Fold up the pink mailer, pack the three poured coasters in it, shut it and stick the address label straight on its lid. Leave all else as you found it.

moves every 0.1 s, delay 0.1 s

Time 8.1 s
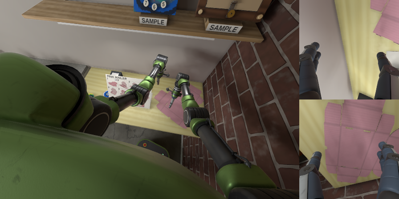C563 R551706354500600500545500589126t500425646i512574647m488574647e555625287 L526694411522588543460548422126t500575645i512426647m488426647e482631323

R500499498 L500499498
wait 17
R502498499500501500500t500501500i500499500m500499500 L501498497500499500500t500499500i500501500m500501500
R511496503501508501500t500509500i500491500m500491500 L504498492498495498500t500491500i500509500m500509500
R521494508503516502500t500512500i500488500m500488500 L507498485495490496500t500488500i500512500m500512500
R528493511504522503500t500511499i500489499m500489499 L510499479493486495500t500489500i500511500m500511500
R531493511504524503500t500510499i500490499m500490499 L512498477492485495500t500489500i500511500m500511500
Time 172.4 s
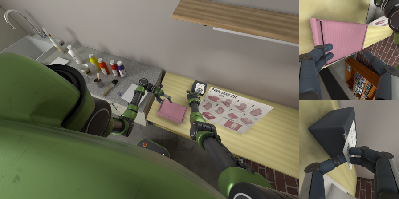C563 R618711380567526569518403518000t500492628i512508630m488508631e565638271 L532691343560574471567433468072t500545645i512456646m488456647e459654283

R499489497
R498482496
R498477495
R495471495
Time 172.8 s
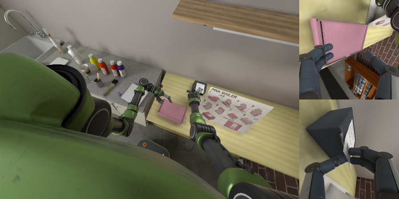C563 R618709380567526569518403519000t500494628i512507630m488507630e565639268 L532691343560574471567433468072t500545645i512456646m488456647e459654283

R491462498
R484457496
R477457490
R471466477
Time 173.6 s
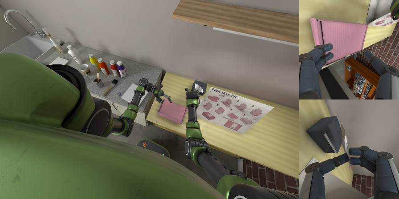C563 R607690371567527569519404519000t500494628i512507630m488506630e557650249 L532691343560574471567433468072t500545645i512456646m488456647e459654283

R464503446500502499500
R464504447500503500500
R464504447t500504498i500496498
R464503447500502500500
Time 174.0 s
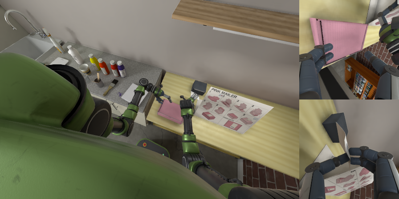C562 R593691352569527567519404519000t500494628i512507630m488506630e553655232 L532691343560574471567433468072t500545645i512456646m488456647e459654283

R464503446500502500500
R461503449500502500500
R457504454500502500500
R451504464
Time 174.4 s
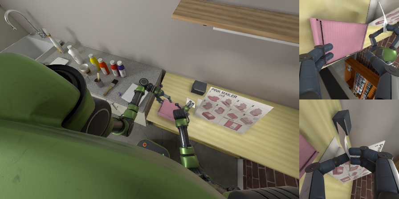C562 R581692335571527565520404519000t500494628i512507630m488506630e552656216 L532691343560574471567433468072t500545645i512456646m488456647e459654284

R445504477
R440504489
R437504498
R447503502
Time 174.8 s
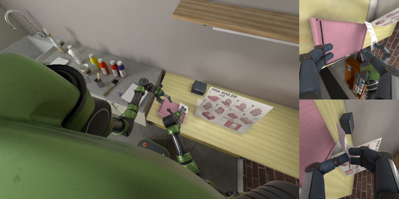C562 R564694326571527565520404519000t500494628i512507630m488506630e554655211 L532691344560574471567433468072t500545645i512456646m488456647e459654284

R466502502
hold
hold
hold
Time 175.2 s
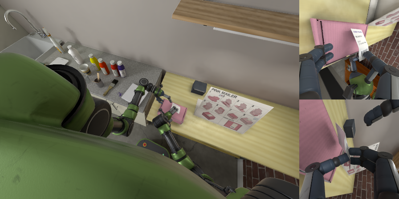C563 R551695326572527564520404519000t500494628i512507630m488506630e553656217 L532691343560574471567433468072t500545645i512456646m488456647e459654283

hold
hold
hold
R500503499496500502500 L514500497
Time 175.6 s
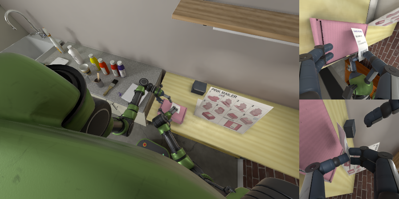C562 R550695327571527565520404519000t500494628i512507630m488506630e553656217 L532691344560574471567433468072t500545645i512456646m488456647e459654284

R500506499493500503500 L530500494
R500509500490499505500 L542499491
R500510500489499505500 L546499491
R500511500489499506500 L547499491
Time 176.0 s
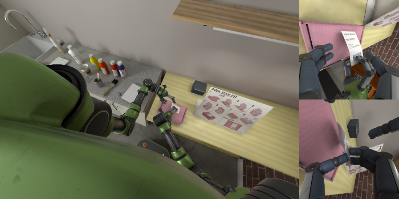C562 R550697327570535563523406526000t500494628i512507630m488506630e552656218 L541692342560574471567433468072t500545645i512456646m488456647e461654285

R499511499489499506500 L547499491
R499510499489499506500 L546500490
R499510499490499505500 L543500490
R499507499493499504500 L531499493
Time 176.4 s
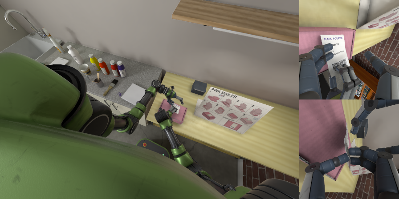C562 R550700327567545559528411536000t500494628i512507630m488506630e551656221 L555692340560574471567433468072t500545645i512456646m488456647e466653287

R500504500496499502500 L517499496500500499500
hold
hold
R499499499t500503499i500495497m500495497
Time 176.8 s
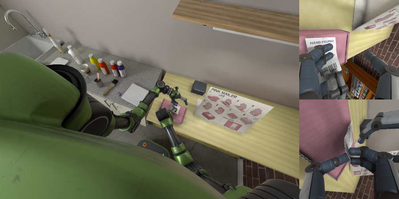C562 R550703327565551556531415542000t500494628i512507630m488506630e550656222 L563692338560574471567433468072t500545645i512456646m488456647e468652289

hold
hold
R500499497500499500500 L499506498
R501499495501497501500 L499513497
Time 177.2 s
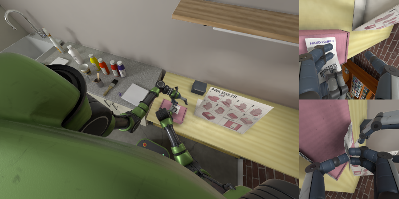C562 R550702327565551556530415543000t500493628i512507630m488506630e550656222 L563692338561574471567433468072t500545645i512456646m488456647e469652289

R501500494501496501500 L499518497
R502500494501496501500 L499518497
R501500495 L499513498
hold
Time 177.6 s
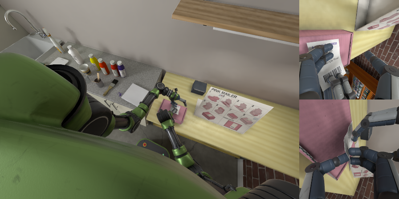C562 R550703326562552559530415543000t500493628i512507630m488506630e551656220 L563697337561574471567433468072t500545645i512456646m488456647e469652289

L500502499
hold
hold
L499504498
L499508498
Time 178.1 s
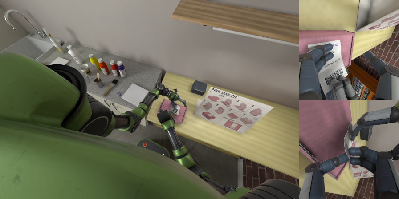C562 R550702325561552560529415543000t500493628i512507630m488506630e552656219 L563698337561574471567433468072t500545645i512456646m488456647e469652290

L499512498
Rt500503499i500497498m500496498 L500513499
Rt500501499i500499499m500499499 L500509499
R500499499t500499499i500501500m500500499
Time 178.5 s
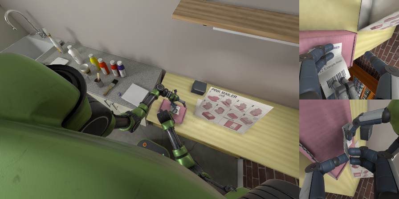C562 R550703325561552560529415543000t500493629i512506629m488506630e552656219 L563701337561574471567433468070t500545645i512458646m488457647e469652290

Rt500498499i500503500m500502499 Li500495501m500496500
Rt500497500i500505501m500503500 L500504498i500494501m500495500
Rt500496500i500506501m500504500 Li500493501m500494500
Rt500492501i500507501m500507501 Li500492501m500493500
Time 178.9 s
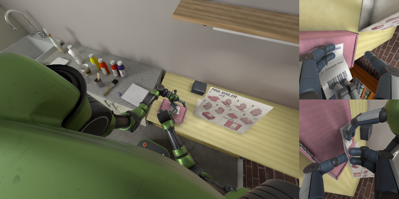C562 R550702325562551560529415543001t500490628i512508629m488508630e552656219 L563702338560574471567433468067t500545645i512461646m488460646e470652291

Rt500492501 Li500491501m500492500
Rt500492500i500504500 Li500490501m500491501
Rt500495500i500502500m500502500 Li500489501m500491501
Li500488501m500490501
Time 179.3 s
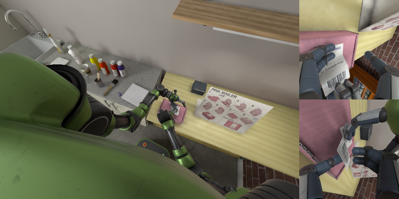C562 R550702325561551560529415543014t500483629i512514630m488514631e552656219 L563702338560574471567433468068t500545645i512461646m488460646e470652291

Rt500499501 Li500488501m500490500
Rt500500501 Li500487500m500489500
Rt500501501 Li500486500m500489500
Rt500502500 Lm500488500
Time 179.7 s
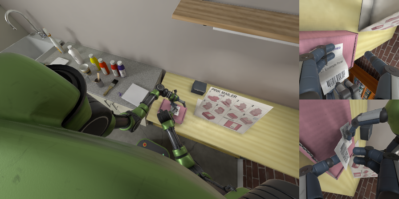C562 R550702326561551560529415543019t500479630i512516630m488516631e552656219 L563702338560574471567433468069t500545645i512460647m488459647e470652291

Rt500503500 Li500485500
Lm500487500
Rt500502500 Li500484500
Lm500486500
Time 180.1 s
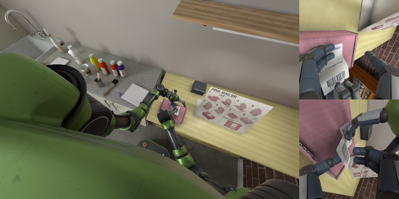C562 R550702326561551560529415543016t500482630i512516630m488516631e552656220 L563702338560574471567433468069t500545645i512459646m488459647e470652291

R501500500t500501500 Li500483500m500486499
Li500483499m500486499
Li500482499m500485499
Li500482499
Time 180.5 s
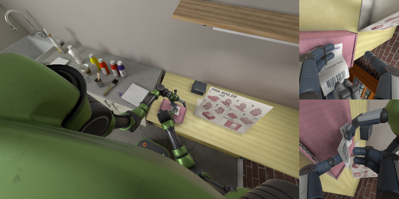C562 R550702326561551560529415543015t500483630i512516630m488516631e552656220 L563702338561574471567433468070t500545645i512459647m488458647e470652291

Li500482499
Li500481499
Lm500485499
L499502499i500481499
L499494500
R500500501t500499499 L499491500i500481499
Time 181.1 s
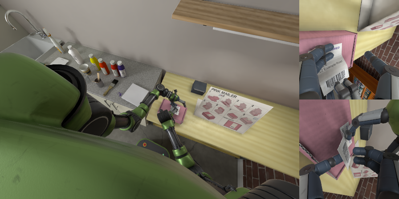C562 R550703326561551560529415543015t500484630i512516630m488516631e552656220 L563701338561574471567433468072t500545645i512456647m488455646e470651291

R499500502 L499492500
R498500503 Lm500495500
R498500504 Li500494499m500505501
R499500504t500500501 Li500499499m500511501
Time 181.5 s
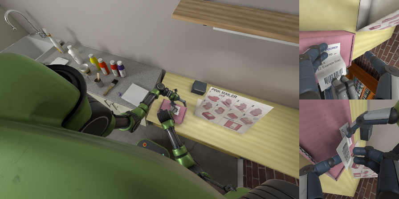C562 R550703326561552560529415543016t500483629i512516630m488516631e551656219 L563699338560574471567433468084t500545645i512444646m488443646e469652290

Li500502500m500511501
Li500505500m500508500
R499500499 Li500508501
Li500510501
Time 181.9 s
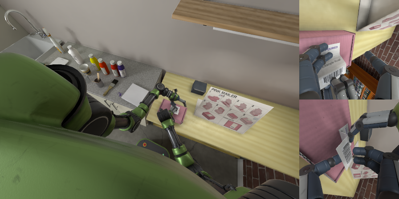C562 R550703327561551560529415543016t500483630i512516630m488516631e551656220 L563699337561574471567433468077t500545645i512446646m488455647e469652290

Li500508500
hold
Li500503500
hold
hold
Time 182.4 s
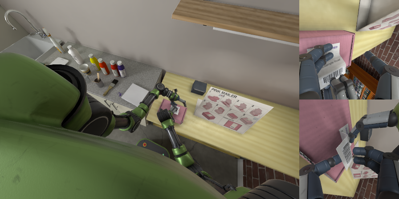C562 R550703327561551560529415543016t500483630i512516630m488516631e551656220 L563699337561574471567433468072t500545645i512456646m488456646e469652290

hold
L499504497
L498508496
L497511494
L497511494
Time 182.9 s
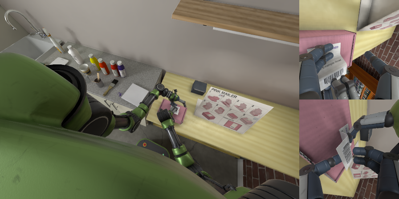C562 R550703327561552560529415543016t500483630i512516630m488516631e551656220 L562701337561574471567433468072t500545645i512456647m488456646e469652290

hold
R499500498t500501499 Li500498500
R498500495 Li500495500m500497500
R496499491 Lm500495501
